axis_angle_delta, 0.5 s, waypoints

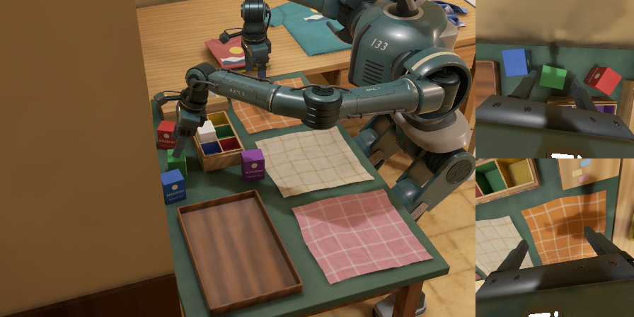R 382 -167 133, 0 0 -100, 0 -100 0, 110. L 661 34 106, 37 -6 -93, -18 -98 -1, 68. Base. Camera 834 1271 1062, -20 -75 -63, -96 29 -3

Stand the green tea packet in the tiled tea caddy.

left position: 0.1 0.1 -4.5; rotation: -0.53 -0.85 0.04 0.7
base: 0.0 0.0 0.0
